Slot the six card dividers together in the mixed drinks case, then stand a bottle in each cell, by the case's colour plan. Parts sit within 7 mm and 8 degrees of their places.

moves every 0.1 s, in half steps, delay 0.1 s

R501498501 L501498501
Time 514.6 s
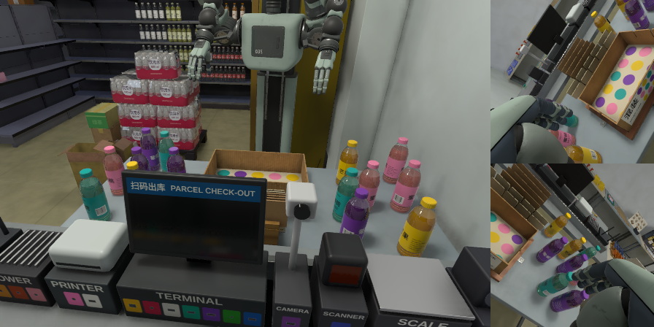C530 R460556504500600501469501405081t513490603i518589604m503590605r489590602e441467576 L559560483500600500532500595080t513510603i518411604m503411605r489410602e553460547

B503499501
B510497505
B521493511
L497502497 B531490516
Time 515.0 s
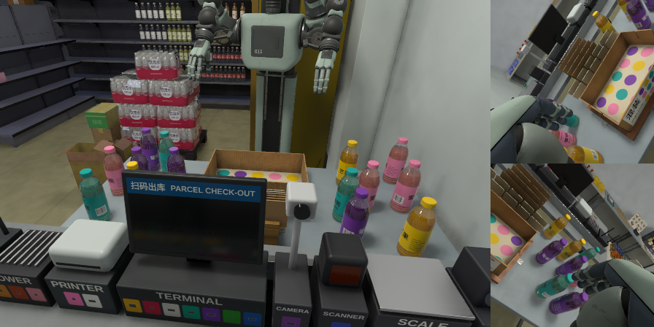C530 R459555500499600500470500405081t513490603i518589604m503590605r489590602e439467571 L559560481500600499531501595080t513510603i518411604m503411605r489410602e551460544

B541487521
B548485524
B552484527
B556483529
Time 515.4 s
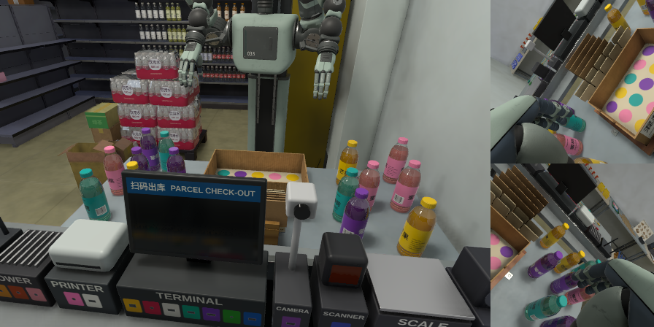C530 R454556478500600501477501403081t513490603i518589604m503590605r489590602e430467549 L555560466500600500524500597080t513510603i518411604m503411605r489410602e543460529

B556483529
B554484527
B551485526
B546486523
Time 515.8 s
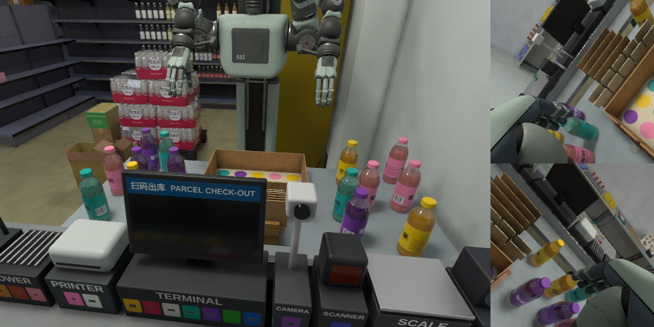C530 R451556452500600501485501401081t513490603i518589604m503590605r489590602e421467521 L552560448500600500516500599080t513510603i518411604m503411605r489410602e536460510

B538488520
B529491515
B518494510
B508498504
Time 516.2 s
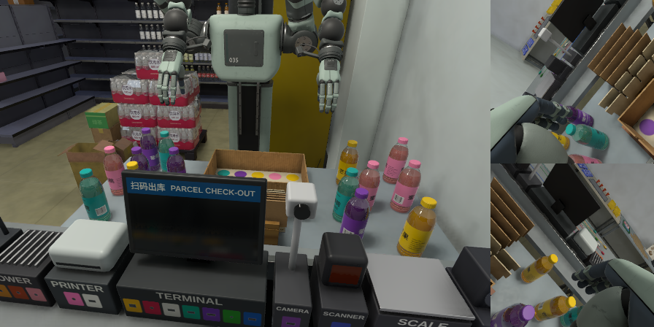C530 R450556437500600501489501401081t513490603i518589604m503590605r489590602e417466505 L552560438500600500511500599080t513510603i518411604m503411605r489410602e532460500

hold
hold
hold
hold
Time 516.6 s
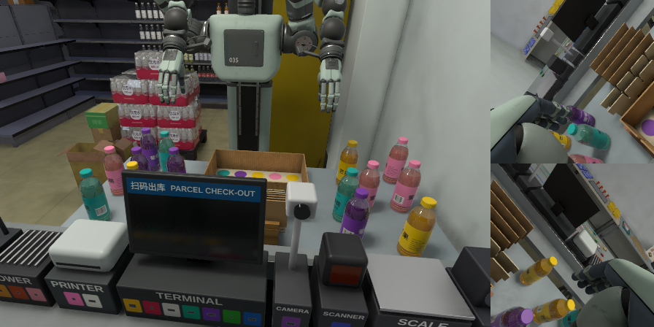C530 R451555438499600500490500401081t513490603i518589604m503590605r489590602e417466504 L552560439500600499511501599080t513510603i518411604m503411605r489410602e532460499

hold
hold
hold
hold
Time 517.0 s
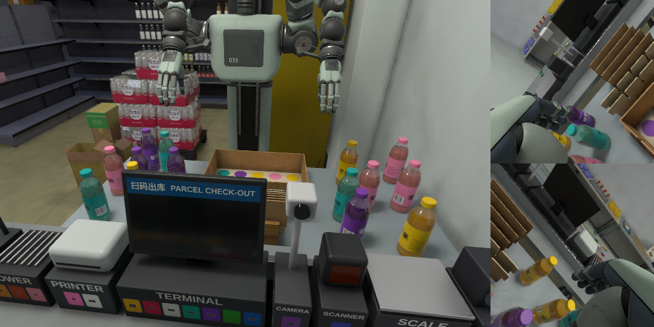C530 R451556437500600501490501401081t513490603i518589604m503590605r489590602e417467504 L552560438500600500511500599080t513510603i518411604m503411605r489410602e532460499

hold
hold
L495504497t500497501i500503501m500503500r500503500
L488510495t500494501i500506501m500507500r500507500
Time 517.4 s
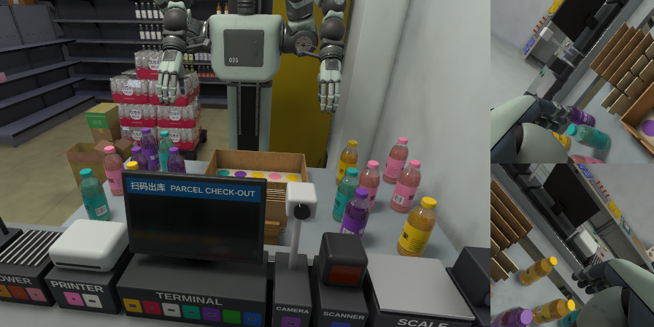C530 R451556437500600501490501401081t513490603i518589604m503590605r489590602e417467504 L552561438500600500511500599080t513510603i518411604m503411605r489411602e532460499

L481516490497500500500t500491501i500509501m500510500r500510500e497508484
L474522486t500489500i500510500m500511500r500510500e504506483
L466528480496498501500t500489500i500510500m500511500r500511500e510508478
L460534476496498501500t500489500i500511500m500511500r500511500e511510474
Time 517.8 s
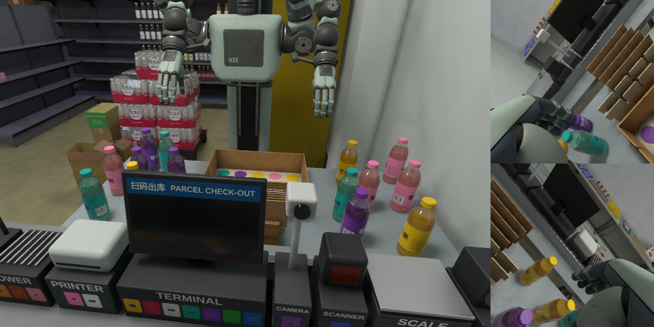C530 R451556437500600501490501401081t513490603i518589604m503590605r489590602e417467504 L546565434500600498511502599061t513498604i518424605m503424605r490423602e532462495

L460534476494498500500t500489500i500511500m500511500r500511500e512514468
L459534475t500488500i500511500m500511500r500511500e508516466
L459534475494498500500t500489500i500511500m500511500r500511500e499522463
L459534475t500490500i500511500m500511500r500511500e495526461
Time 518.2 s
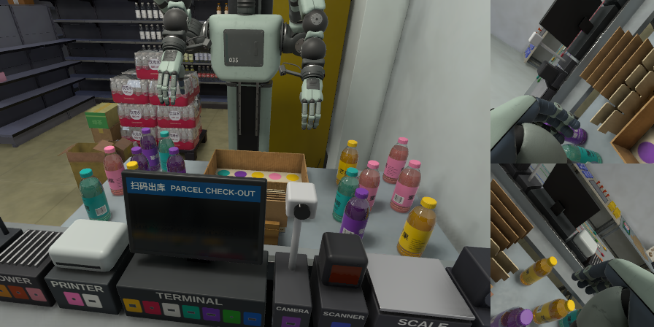C530 R451556437500600501490501401081t513490603i518589604m503590605r489590602e417467504 L537573429500600495509505599035t513484605i518437606m503437605r490437602e534465489

L459534478496500501500t500490500i500511500m500511500r500511500e491528463
L457534476496500501500t500492500i500506500m500505500r500505500e494530463
L459534475494498500500t500496500i500504500m500504500r500504500e494532463
L459534475494498500500t500501500m500501500e497534460
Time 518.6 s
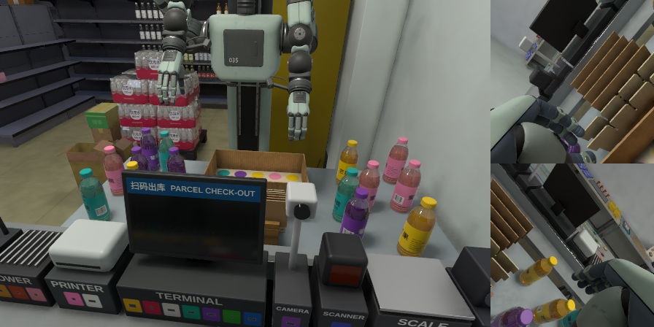C530 R451556437500600501490501401081t513490603i518589604m503590605r489590602e417467504 L529580424499600493509508599016t513476605i518447606m503446605r490446602e533469483

L460536476494498500500t501492497i500506498m500504499e495538461
L460534476496498501500t500498500i500501500m500501500e498540462
L459534475496500501500e486540467
L459534475496500501500e486542467
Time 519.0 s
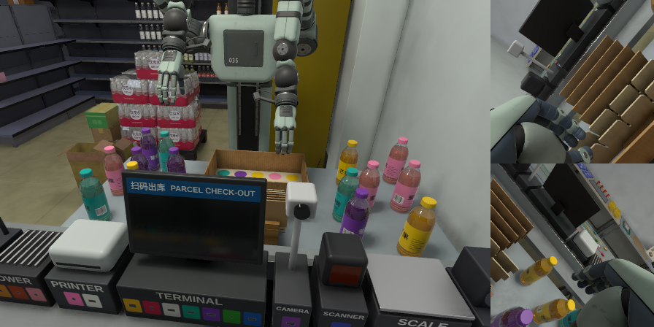C530 R451556437500600501490501401081t513490603i518589604m503590605r489590602e417466504 L519588417499599489507511599011t513472604i518449605m504448605r490447602e531479474

L457536476494500500500i500499500e491546465
L459534475494498500500e489548470
L460534476496498501500e492550470
L462534478496498501500e493550471
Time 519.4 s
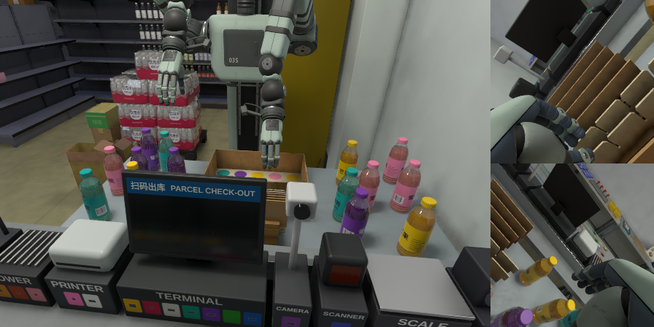C530 R451556437500600501490501401081t513490603i518589604m503590605r489590602e417467504 L512595412499599486507514599012t513473605i518449605m503448605r490447602e529486469

L466530480496498501500e489544478
L468524483496500501500e491540481
L475518487e499532484
L486512491497500500500e505524488
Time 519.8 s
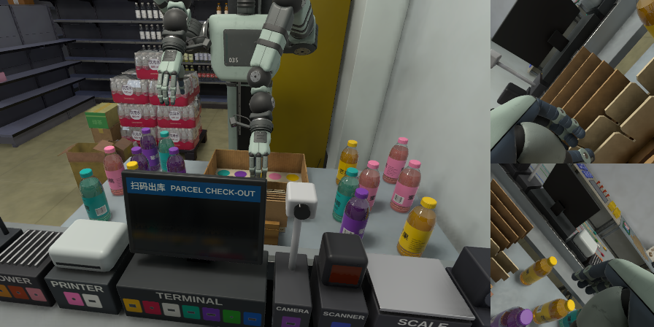C530 R451556437500600501490501401081t513490603i518589604m503590605r489590602e417466504 L504601408498599483506517598012t513473605i518448605m503448605r490447602e527495464

L495506497e503516492
hold
hold
hold
hold
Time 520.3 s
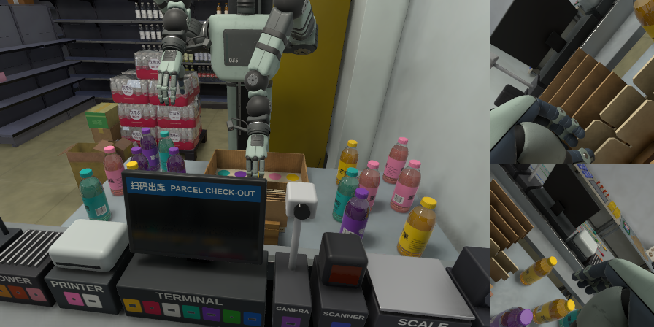C530 R451556437500600501490501401081t513490603i518589604m503590605r489590602e417466504 L503603407499598483506517598012t513473605i518448605m503448605r490447602e528498462

hold
L501496501
hold
hold
L503498503
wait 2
L501516501
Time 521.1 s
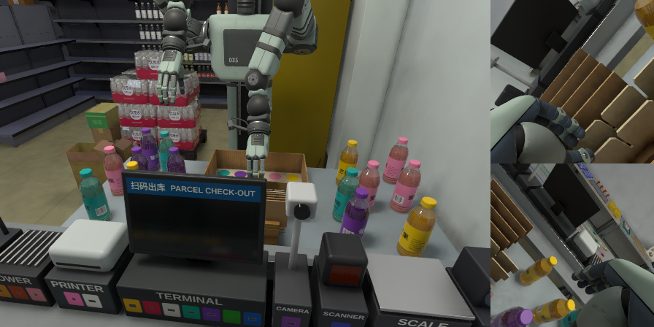C530 R451556437500600501490501401081t513490603i518589604m503590605r489590602e417466504 L503602407499598483506517598012t513473605i518448605m503448605r490447602e528497462

L501534501
L501540504
L502534506500498500500t500497500i500502500m500502500r500502500
L502526509t500494500i500505500m500505500r500505500
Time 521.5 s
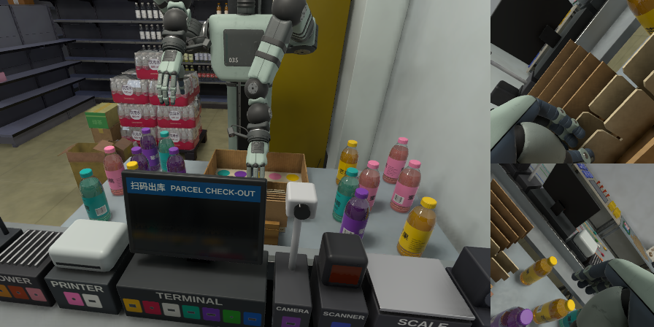C530 R451556437500600501490501401081t513490603i518589604m503590605r489590602e417466504 L503610407499598483505517598012t513473605i518449605m503448605r490448602e527504460

L501520510i500505500m500505500r500505500
L501510507t500494500i500506500m500506500r500506500
L501506504t500494500i500506500m500501500r500501500
L501504501t500495499i500503499m500502499r500502499
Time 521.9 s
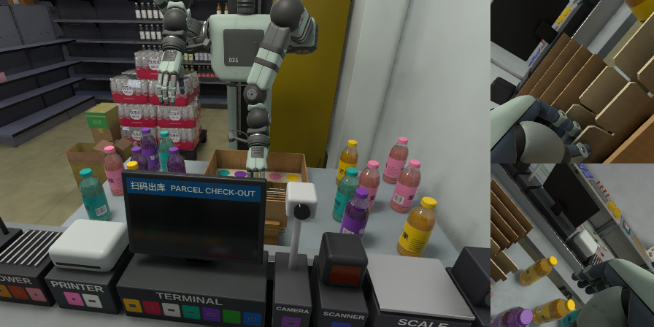C530 R451556437500600501490501401081t513490603i518589604m503590605r489590602e417466504 L503612408499598482505518598001t513467605i518453606m503453606r489452603e526506460

Lt502483492i499510495m500506497r501504498
Lt504470481i498519489m501511494r501506498
L501502501t506463473i498523485m501513493r501506497
L500500500
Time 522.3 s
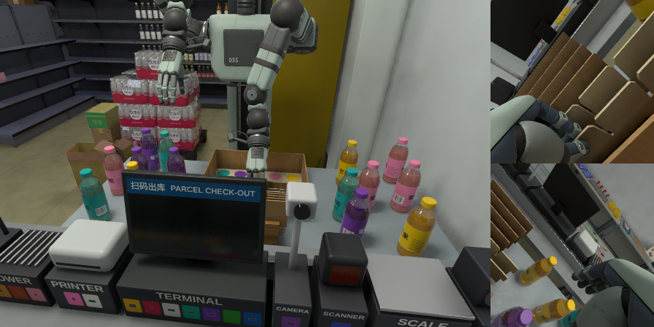C530 R451556437500600501490501401081t513490603i518589604m503590605r489590602e417466504 L503613408499598483505517598000t513464603i518455605m505454605r490453602e526506460

L500496500i498524486m499513493r500506497
L500482500t506464475
L501462501r501505498
L502438509501504501500
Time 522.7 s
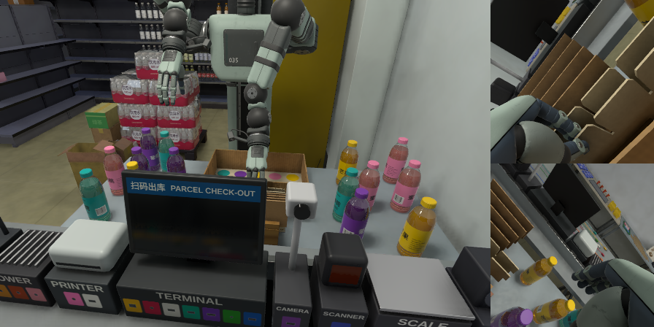C530 R451556437500600501490501401081t513490603i518589604m503590605r489590602e417466504 L503609407499598483505517598000t513464603i518455605m508454605r489453602e527503461

L503424519501508501500
L507414534501510501500
L507414553503512503500
L510442580503514503500
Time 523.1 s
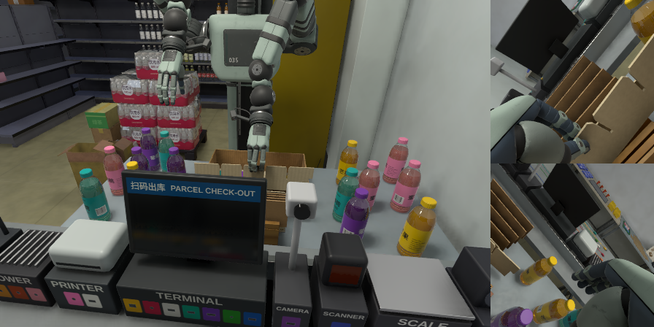C530 R451556437500600501490501401081t513490603i518589604m503590605r489590602e417466504 L504592414496599484512516598000t514464603i517455605m507455604r490455601e532486467

L511478597501514501500
L511498587501512501500
L508504563501508501500
L504504534m497513493r500502499
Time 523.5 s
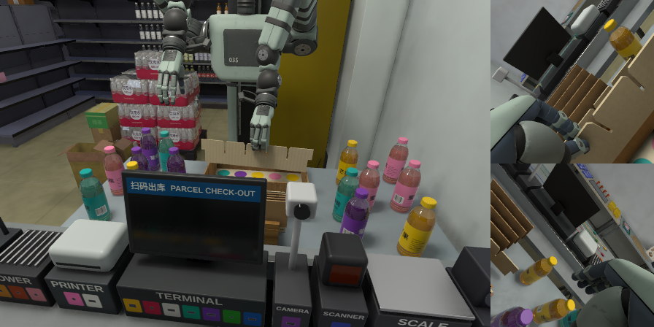C530 R451556437500600501490501401081t513490603i518589604m503590605r489590602e417466504 L506589430494599485519516597000t514464603i517455605m507455604r490455601e533480471

hold
hold
Li498526485m500511494r500501500
hold
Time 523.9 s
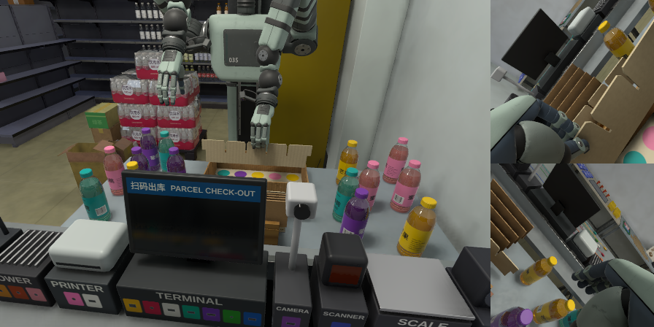C530 R451556437500600501490501401081t513490603i518589604m503590605r489590602e417466504 L506590433494599486520515597000t514463603i517454606m505455604r490455601e533480472

hold
Lm498513493r500502500
L501500501500502500500
L504508504499504499500
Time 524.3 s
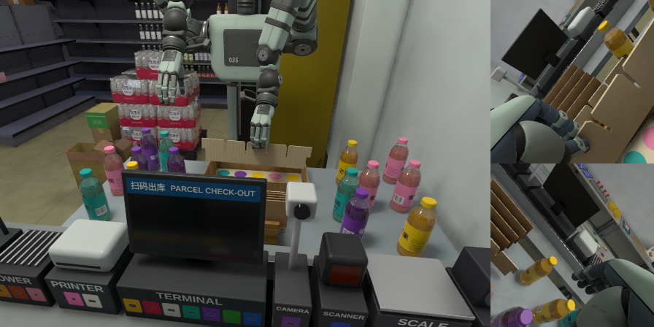C530 R451556437500600501490501401081t513490603i518589604m503590605r489590602e417466504 L506590433494599486520515597000t515463603i518454606m504455605r490455601e533480472

L504514507497506497500m502509495r500503499
L502518506
L503516503
L504512502
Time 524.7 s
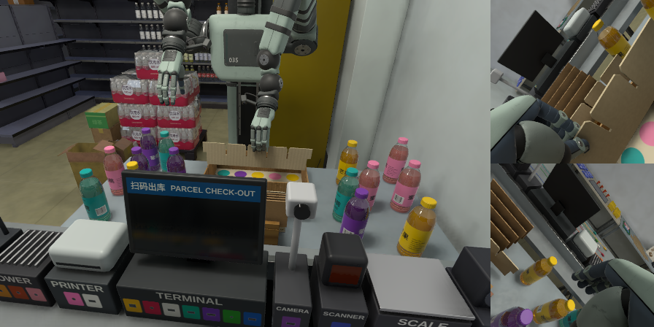C530 R451556437500600501490501401081t513490603i518589604m503590605r489590602e417466504 L506593433495599485523516596000t514463603i518454606m503456605r490457601e532482470

L507508502i497527484m501511494
L506506500499502499500
L501508501
L497512503499500496500t503465475i497526484m497513492
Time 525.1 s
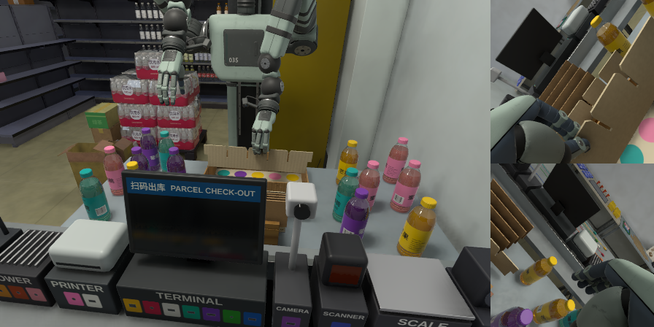C530 R451556437500600501490501401081t513490603i518589604m503590605r489590602e417466504 L507595433495599484524516596000t515463603i518454606m507455605r490457601e532484469

L494512502500500494500
L494506502499500496500
hold
Lm499512493
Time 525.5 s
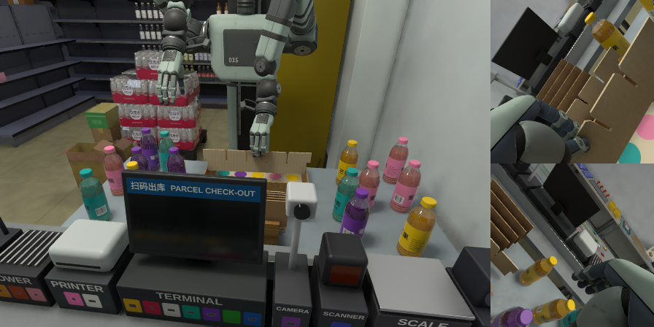C530 R451556437500600501490501401081t513490603i518589604m503590605r489590602e417466504 L506597433498599484525516596000t515463603i518454606m506456605r490457601e528486469

hold
L501502501i497527484m500511494
L501512501497506500500m503508496
L501524501496510498500
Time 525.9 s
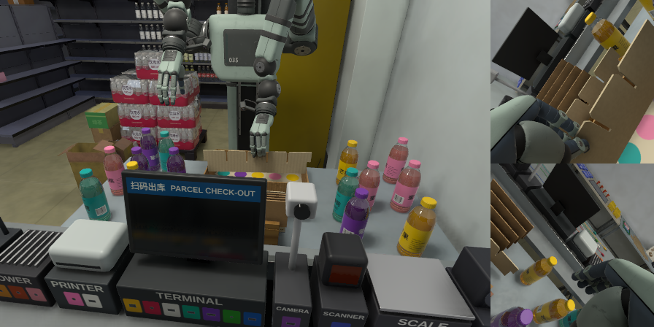C530 R451556437500600501490501401081t513490603i518589604m503590605r489590602e417466504 L506598433498599483526517595000t514463603i518454606m503456605r490457601e528487468

L503530503497508500500t503465476m501510495
L501530501
L501528501500502500500
L501526501m503508495
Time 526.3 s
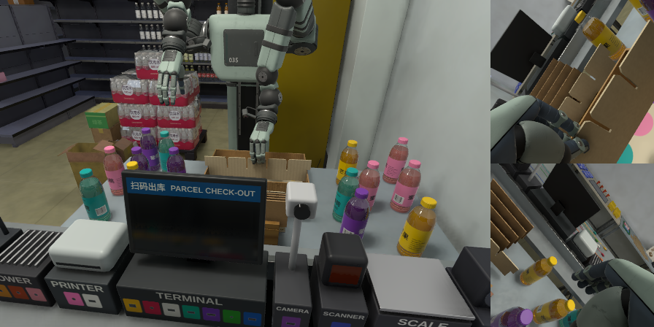C530 R451556437500600501490501401081t513490603i518589604m503590605r489590602e417466504 L506604433498598482530518594000t514463603i518454606m501456605r490457601e528492465

L501516504
hold
Lm502510494r500501500
hold
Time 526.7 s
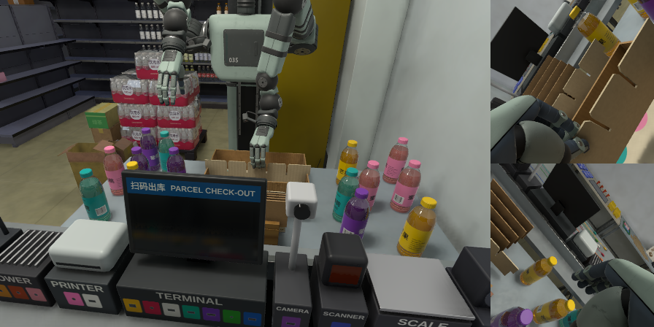C530 R451556437500600501490501401081t513490603i518589604m503590605r489590602e417466504 L507607433498598482530518594000t514463603i518454606m503455605r490457601e527495464

hold
hold
L500512500497500500500t502466476i497528483r500503499
L500526500e512536481
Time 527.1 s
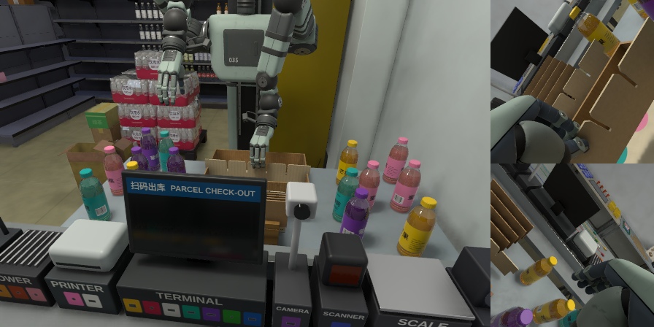C530 R451556437500600501490501401081t513490603i518589604m503590605r489590602e417466504 L506608433498598482530518594000t514463603i518454606m504455605r490457602e527496463

L501534501499500501500e527544473
L501532501t501473484i498522489m500508496r501502499e521538479
L501520501t500490496i499508497m500503499r500501500
L501508501t500501500i500499500m500499500r500499500
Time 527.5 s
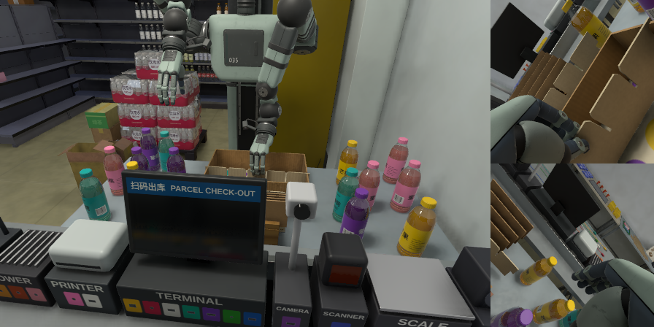C530 R451556437500600501490501401081t513490603i518589604m503590605r489590602e417467504 L506614433497598481530519594000t514463603i518453606m503455605r490457602e530504459

hold
Li500499500m500499500r500499500
Lt500500499m500499500r500498500
L501498501t500503500i500498500m500497500r500497500
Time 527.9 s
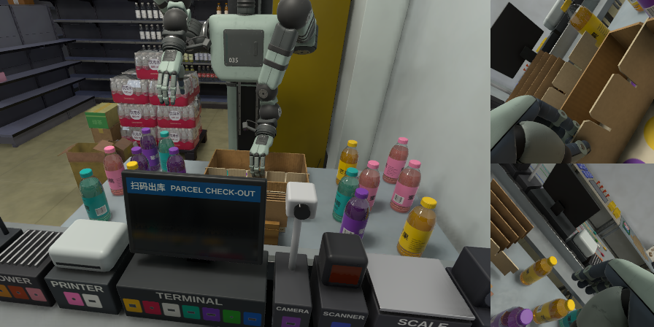C530 R451556437500600501490501401081t513490603i518589604m503590605r489590602e417467504 L507614433497598481530519593000t514465603i518451606m503453605r489455602e530504459

L501480501t499507500i500495499m500494499r500493500
L499458499t499509501m500495500
L497438481500496500500t499506501i500498499m500497500r500495500
L495430459500490500500
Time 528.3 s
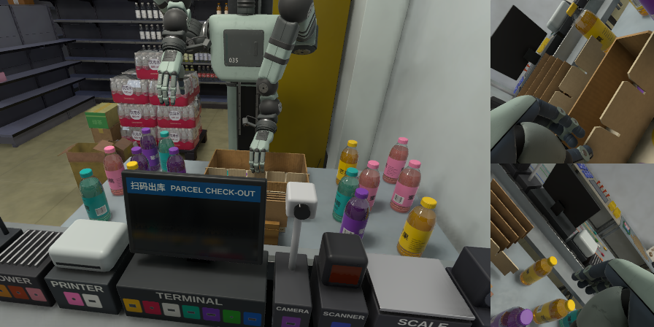C530 R451556437500600501490501401081t513490603i518589604m503590605r489590602e417467504 L506607431497598481529519594012t513473604i518447605m503448605r489449602e532497462

L493450432501484501500i500501500
L490476410501480504500
L487492399501478504500
L489494400503478503500
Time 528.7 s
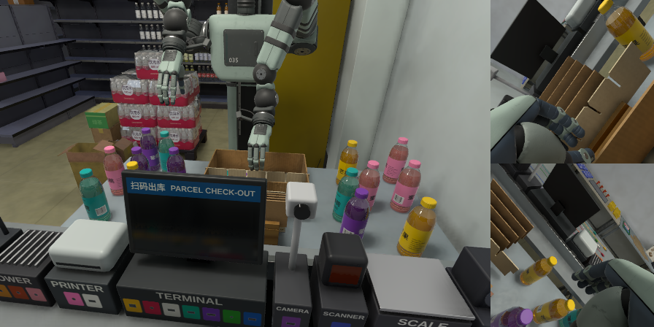C530 R451556437500600501490501401081t513490603i518589604m503590605r489590602e417467504 L504600413498598482516518597013t513474604i518448605m503448605r489448602e534494462

L490494423501482501500
L493494447500486503500
L497496476
L500498492
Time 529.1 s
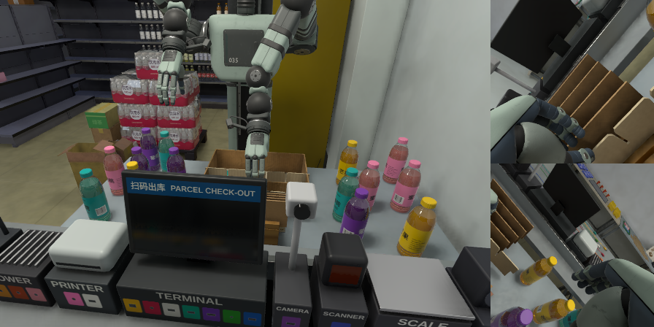C530 R451556437500600501490501401081t513490603i518589604m503590605r489590602e417466504 L502599401498599483505517598013t513474604i518448605m503448605r489448602e533498461

hold
hold
L500516503499500499500
L500534503
